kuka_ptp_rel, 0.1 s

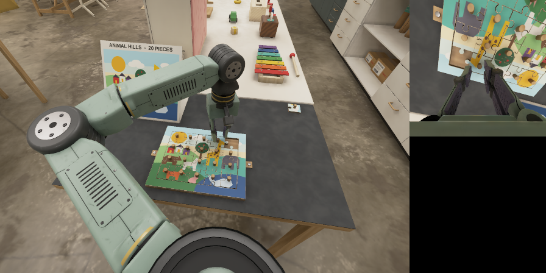R joints -61 94 80 116 82 97 107, 661 26 56, 0 0 -100, -31 95 0, 26. Torso joints 582. Base. Camera 233 12 528, 65 10 -75, 15 -99 0

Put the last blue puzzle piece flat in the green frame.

PTP_REL {A1 2.69, A2 0.68, A3 -0.16, A4 -2.12, A5 -0.42, A6 0.21, A7 -0.69}
